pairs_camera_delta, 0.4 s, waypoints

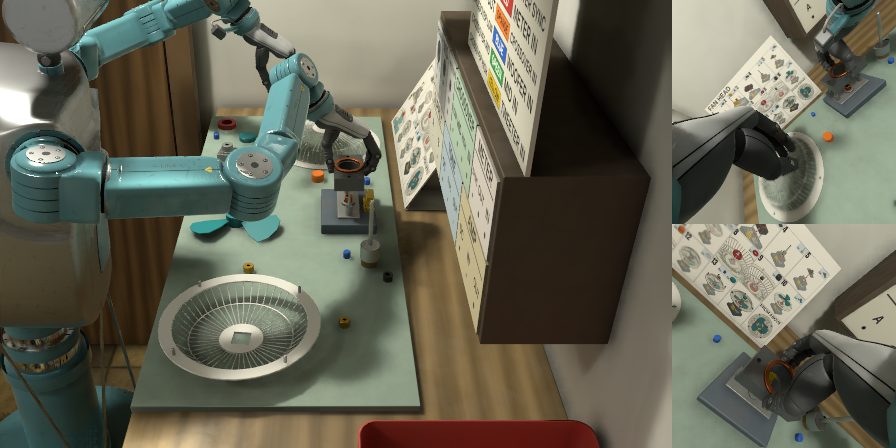R 24 -112 1542, -2 84 55, 100 0 4, 51, tips 15 15 124, 24 81 125, 5 81 125. L -126 -291 1668, -1 84 55, -100 -1 -1, 9, tips 15 -35 125, 23 -59 126, 7 -59 125. Base. Camera 1671, 1 -84 -54

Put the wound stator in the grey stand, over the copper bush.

R: position x=+0 y=+28 z=+17 rotation rx=+0.4 ry=+0.1 rz=-0.1 grip=-15 thumb thumb_x=+4 thumb_y=+49 thumb_z=-19 index index_x=-2 index_y=-27 index_z=-6 middle middle_x=+0 middle_y=-27 middle_z=-9 | L: position x=+0 y=+0 z=+0 thumb thumb_x=+0 thumb_y=+0 thumb_z=+0 index index_x=+0 index_y=+0 index_z=+0 middle middle_x=+0 middle_y=+0 middle_z=+0
